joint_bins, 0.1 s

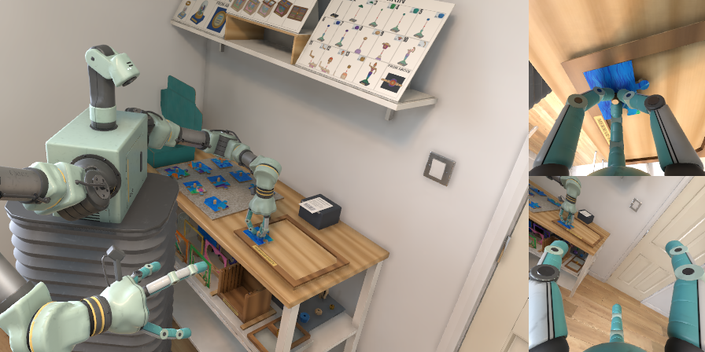R joints 29 129 -73 117 15 72 114, 304 -437 1144, 69 70 -19, 71 -70 2, 142, tips 0 -82 147, 71 41 147, -71 41 147. L joints 64 43 -71 105 -147 117 73, 474 216 854, 0 -1 -100, 60 80 -1, 8, tips 0 10 146, 11 -7 146, -12 -7 146. Torso joints 367. Base. Camera 401 -1065 1710, 5 89 -44, 99 1 12

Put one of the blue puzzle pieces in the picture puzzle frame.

128 128 128 128 128 128 128 255 128 128 128 128 128 128 128 128 128 131 131 129 132 130 131 127 24 128 129 128 129 127 128 128 127 128 128 128 128 128
